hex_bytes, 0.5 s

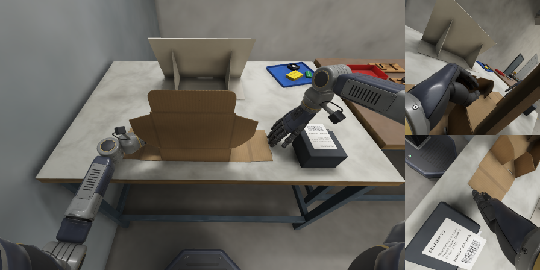R 353 499 404, 52 85 -1, -85 52 2, 27, tips 56 104 74, 27 143 96, 4 149 106, -18 145 97, -40 122 85. L -85 477 434, 97 22 0, -5 20 -98, 8, tips 18 -33 124, 24 -54 125, 7 -57 125, -9 -40 65, -22 -40 58. Base. Head 0 50. Camera 1327, 0 77 64, 100 0 0

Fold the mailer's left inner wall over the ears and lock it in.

7FF7C67AB7E3802805AEE8008008008008008007F58237D7800800800800800800800800800800800800E73800800800800800800800800800800800800800800800800800800800800
